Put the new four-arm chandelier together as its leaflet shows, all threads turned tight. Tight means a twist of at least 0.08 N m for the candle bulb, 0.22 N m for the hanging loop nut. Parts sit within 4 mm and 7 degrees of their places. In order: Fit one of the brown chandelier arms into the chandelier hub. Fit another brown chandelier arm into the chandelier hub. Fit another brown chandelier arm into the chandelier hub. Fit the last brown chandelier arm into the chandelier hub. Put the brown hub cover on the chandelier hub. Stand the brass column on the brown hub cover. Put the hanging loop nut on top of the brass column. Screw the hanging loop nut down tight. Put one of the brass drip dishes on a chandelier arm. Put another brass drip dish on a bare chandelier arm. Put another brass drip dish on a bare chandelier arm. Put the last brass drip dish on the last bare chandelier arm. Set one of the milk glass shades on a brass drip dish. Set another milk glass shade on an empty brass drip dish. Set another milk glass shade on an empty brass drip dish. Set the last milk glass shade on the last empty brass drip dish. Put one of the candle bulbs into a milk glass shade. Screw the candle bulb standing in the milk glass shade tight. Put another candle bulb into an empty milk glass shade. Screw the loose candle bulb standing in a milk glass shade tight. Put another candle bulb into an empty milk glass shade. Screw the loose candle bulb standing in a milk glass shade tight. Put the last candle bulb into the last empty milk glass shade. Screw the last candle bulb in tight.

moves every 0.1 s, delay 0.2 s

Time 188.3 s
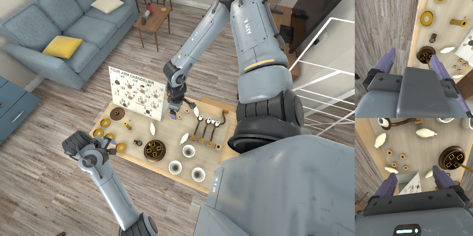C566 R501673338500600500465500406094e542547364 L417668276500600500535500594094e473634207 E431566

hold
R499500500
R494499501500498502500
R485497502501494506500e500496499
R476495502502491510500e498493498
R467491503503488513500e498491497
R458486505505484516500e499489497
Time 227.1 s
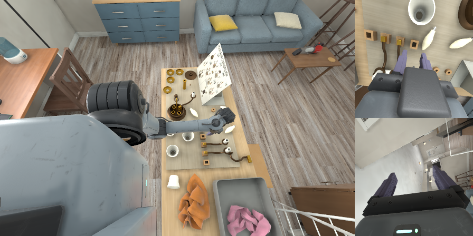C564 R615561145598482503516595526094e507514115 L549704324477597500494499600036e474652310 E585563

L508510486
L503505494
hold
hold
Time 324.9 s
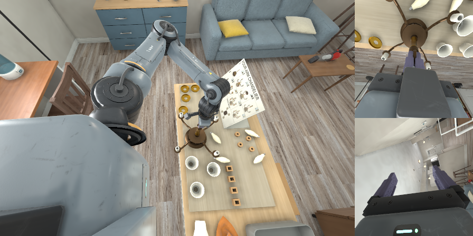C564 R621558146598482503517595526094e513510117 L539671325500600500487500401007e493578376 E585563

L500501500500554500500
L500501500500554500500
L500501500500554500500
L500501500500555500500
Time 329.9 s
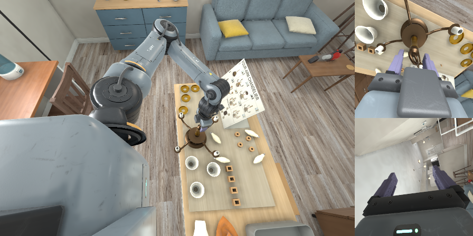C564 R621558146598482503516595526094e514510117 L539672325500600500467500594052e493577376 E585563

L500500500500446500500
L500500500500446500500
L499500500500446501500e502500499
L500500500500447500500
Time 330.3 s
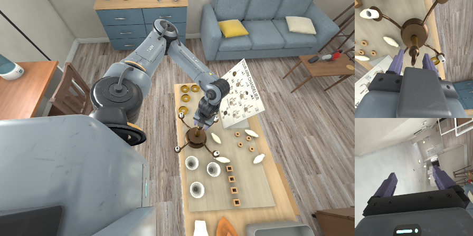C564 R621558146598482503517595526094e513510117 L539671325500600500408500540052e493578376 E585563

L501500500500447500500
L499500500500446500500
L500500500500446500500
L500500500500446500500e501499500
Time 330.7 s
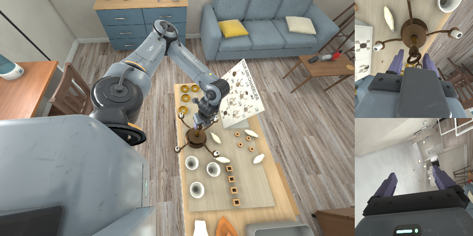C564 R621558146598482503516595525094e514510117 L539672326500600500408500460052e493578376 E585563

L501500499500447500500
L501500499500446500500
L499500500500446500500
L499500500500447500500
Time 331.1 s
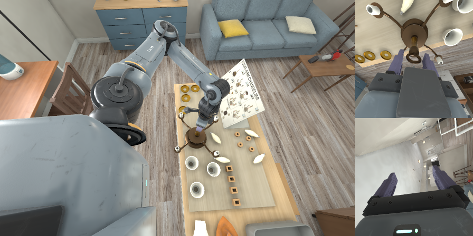C564 R621558146598482503516595526094e514510117 L539671325500600500467500406052e493578376 E585563

L500500500500455500500
L500500500500475500500
hold
hold
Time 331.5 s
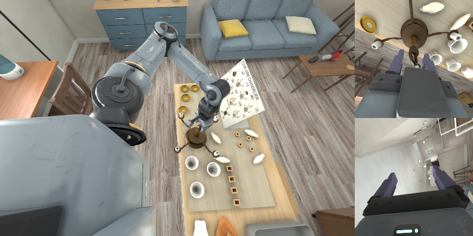C564 R621558146598482503516595526094e514510117 L539672325500600500542500409052e493579376 E585563

hold
L500500500500500500460
L500500500500500500460
L500500500500500500460
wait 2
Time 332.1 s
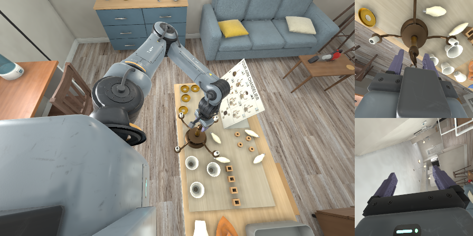C564 R621558146598482503516595525094e513510117 L539671325500600500548500412052e493579376 E585563

L500500500500500500460
hold
hold
hold
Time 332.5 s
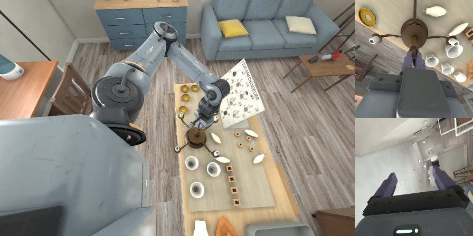C564 R621558146598482503516595526094e513510117 L539671325500600500548500412012e493579376 E585563

hold
L500501500500509500500
L500501500500530500500e502496500
L500501500500548500500
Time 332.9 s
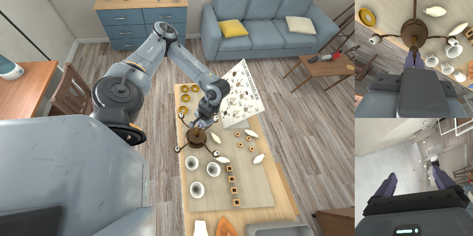C564 R621558146598482503516595526094e514510117 L539671325500600500546500411007e493579376 E585563

L500501500500554500500
L500501500500554500500
L500501500500554500500
L500501500500555500500
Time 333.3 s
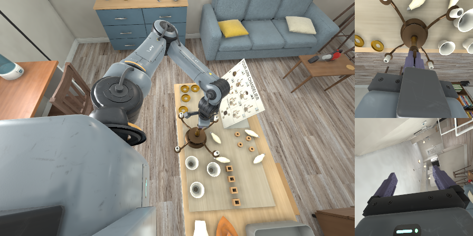C564 R621558146598482503516595526094e513510117 L539671325500600500478500402007e493578376 E585563

L500501500500554500500
L500501500500554500500e501498500
L500501500500555500500
L500501500500555500500
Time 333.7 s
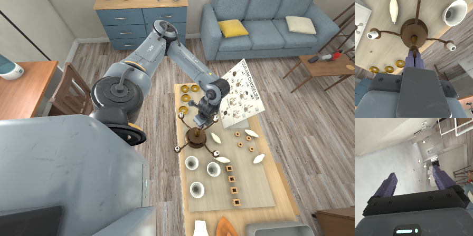C564 R621558146598482503516595525094e513510117 L539671325500600500413500450007e493578376 E585563

L500501500500554500500
L500501500500554500500
L500501500500555500500e502497500
L500501500500555500500
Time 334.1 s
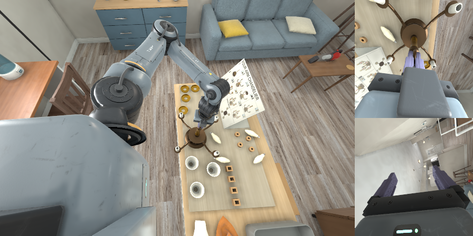C564 R621558146598482503516595526094e514510117 L539671325500600500405500530007e493578376 E585563

L500501500500554500500
L500501500500554500500
L500501500500554500500
L500501500500555500500
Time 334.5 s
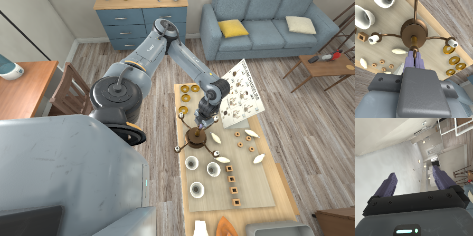C564 R621558146598482503516595526094e513510117 L539671325500600500458500591007e494577376 E585563

L500501500500555500500e502497500
L500501500500554500500
L500501500500554500500
L500501500500554500500
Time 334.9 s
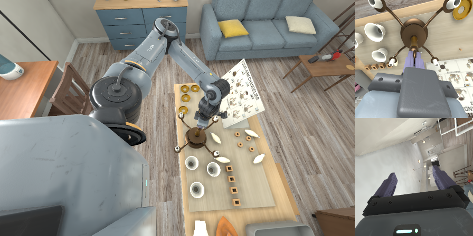C564 R621558146598482503517595526094e513510117 L539671325500600500539500592007e494577376 E585563

L500501500500554500500
L500501500500555500500
L500501500500555500500e501498500
L500501500500553500500
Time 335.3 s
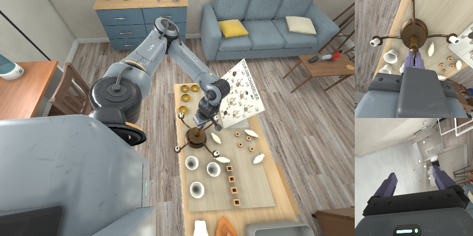C564 R621558146598482503516595526094e513510117 L539671325500600500594500533007e494576376 E585563

L500501500500551500500
L500501500500541500500
L500501500500522500500
hold
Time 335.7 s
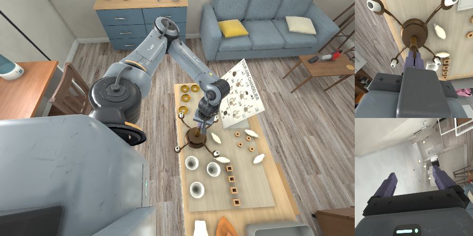C564 R621558146598482503516595525094e513510117 L539671325500600500590500457007e494576376 E585563

hold
L500501500500499500540
L500501500500499500540
L500501500500500500540
L500501500500500500540
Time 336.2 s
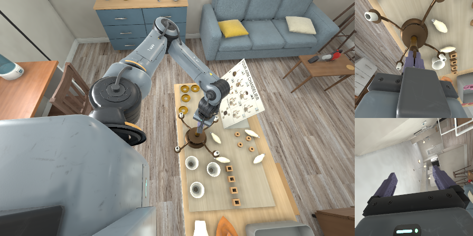C564 R621558146598482503516595526094e513510117 L539671325500600500585500447007e494576376 E585563

hold
hold
L500500500500498500500
L500500500500481500500
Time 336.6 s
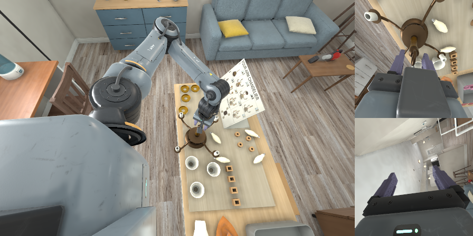C564 R621558146598482503516595526094e513510117 L539672325500600500585500447051e494576376 E585563

L500500500500460500500
L500500500500449500500e501498500
L500500500500447500500
L501500500500446500500
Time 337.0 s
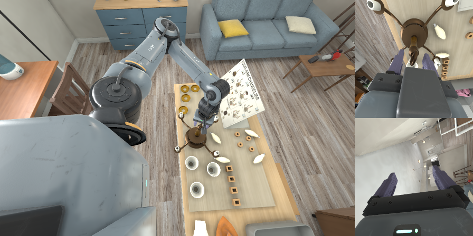C564 R621558146598482503516595525094e513510117 L539672325500600500597500475051e494576376 E585563

L500500500500446500500
L500500500500446500500
L500500500500446500500
L500500500500446500500
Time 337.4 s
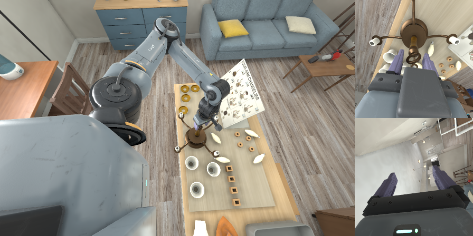C564 R621558146598482503516595525094e514510117 L539672325500600500585500553051e494577376 E585563

L500500500500446500500e501497500
L500500500500447500500
L500499500500446500500
L499500500500446500500
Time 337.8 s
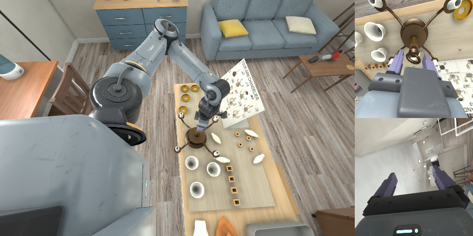C564 R621558146598482503516595525094e514510117 L539672326500600500518500598051e494577376 E585563

L500500500501447500500
L500500500500446500500
L500500499500446500500
L500500500500447500500
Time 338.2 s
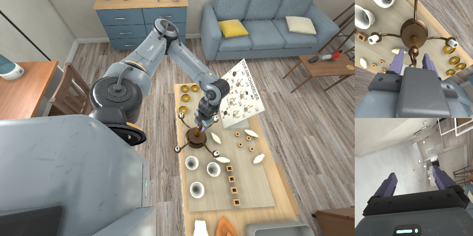C564 R621558146598482503516595526094e514510117 L539672326500600500441500580051e494577376 E585563

L500501500500447500500
L500500500500446500500e500498501
L500500500500446500500
L501500500500446500500
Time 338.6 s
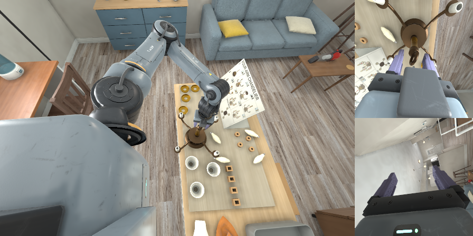C564 R621558146598482503516595526094e514510117 L539672325500600500401500511051e493578376 E585563

L500500500500447501500
L500500500500446500500
L500500500500446500500
L499500500500447500500
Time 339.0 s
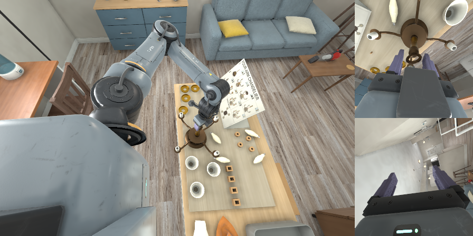C564 R621558146598482503516595526094e513510117 L539672325500600500424500435051e494578376 E585563

L500500500500446500500e501498500
L500500500500446500500
L501500500500448500500
L500500500500465500500
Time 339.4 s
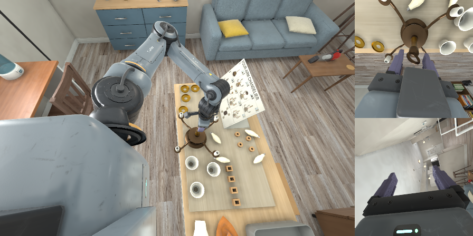C564 R621558146598482503516595525094e513510117 L539672325500600500497500400051e493578376 E585563

L500500500500487500500
hold
hold
L500500500500500500460
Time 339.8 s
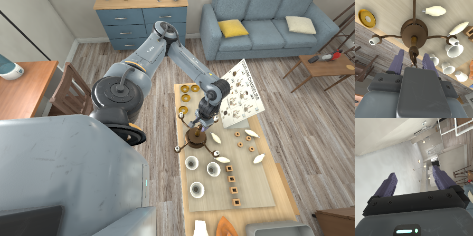C564 R621558146598482503516595525094e513510117 L539672326500600500547500412051e493579376 E585563

L500500500500500500460
L500500500500500500460
L500500500500500500460
L500500500500500500467
hold
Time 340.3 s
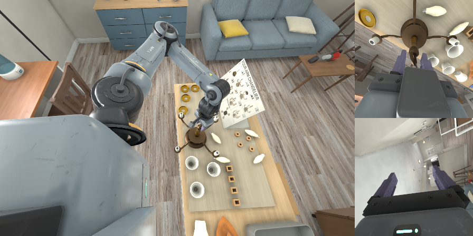C564 R621558146598482503516595526094e513510117 L539672326500600500547500412033e493579376 E585563

hold
L500501500
L500501500500502500500
L500501500500519500500
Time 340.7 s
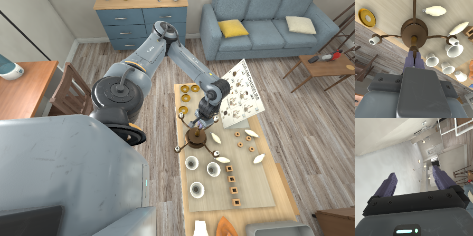C564 R621558146598482503516595526094e513510117 L539671325500600500547500412007e493579376 E585563

L500501500500540500500
L500501500500551500500
L500501500500554500500
L500501500500555500500e502496500
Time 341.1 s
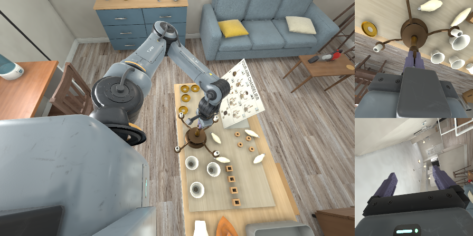C564 R621558146598482503516595526094e513510117 L539671325500600500518500402007e493579376 E585563

L500501500500555500500
L500501500500555500500
L500501500500554500500
L500501500500554500500
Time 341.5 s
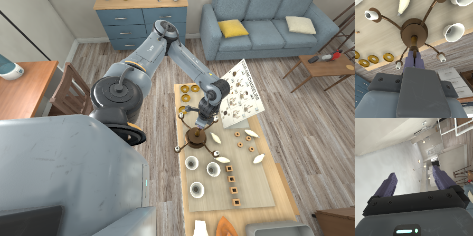C564 R621558146598482503516595525094e514510117 L539672325500600500440500420007e494578376 E585563

L500501500500554500500
L500501500500555500500
L500501500500555500500
L500501500500554500500e501498500
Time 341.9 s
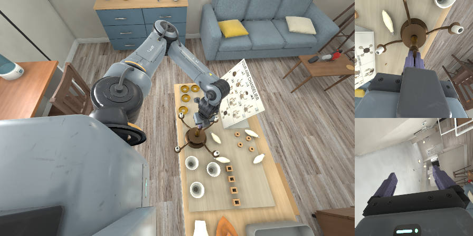C564 R621558146598482503516595526094e514510117 L539672325500600500401500490007e493578376 E585563

L500501500500553500500
L500501500500543500500
L500501500500530500500
L500501500500523500500
